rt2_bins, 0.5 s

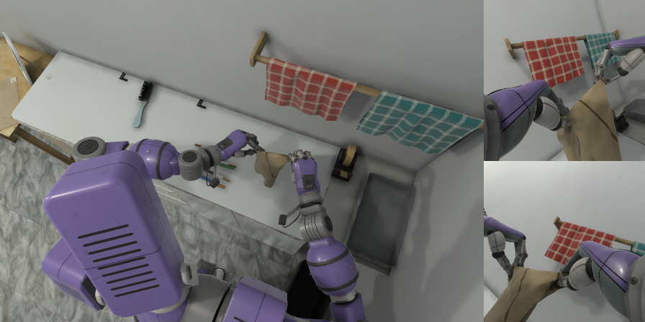R 491 -131 1096, 62 44 -65, 62 22 75, 0, tips 15 42 125, 22 51 126, 5 48 127, -13 47 121. L 493 -9 1057, 37 -50 -78, -80 26 -55, 0, tips 15 -39 125, 23 -50 126, 4 -49 125, -12 -47 122. Base. Camera 144 -190 1965, 30 21 -93, 39 -92 -8

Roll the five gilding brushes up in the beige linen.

0 132 131 125 126 140 91 255 128 128 128 128 128 128 128 128 128 128 128 128 131 151 150 135 102 169 255 128 128 128 128 128 128 128 128 128 128 128 128 128 128 128
